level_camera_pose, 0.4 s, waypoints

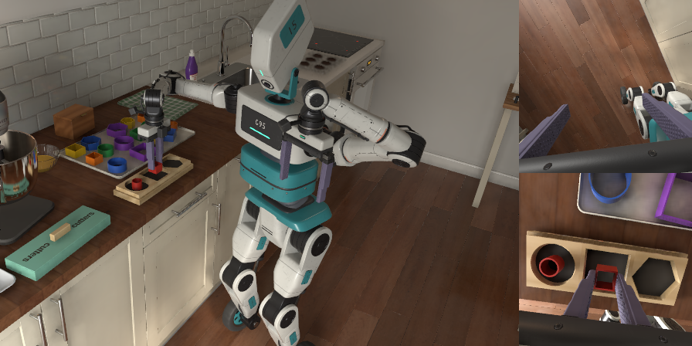R -309 943 1662, 0 100 0, 47 0 88, 35. L 172 707 1182, 0 100 0, -66 0 75, 128. Base. Camera 1017, 4 50 87, 100 -8 0
R423736665500600500547500588035 L543677546500600500434500575128 B500500500

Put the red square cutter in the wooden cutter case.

R423738665500600500547500588026
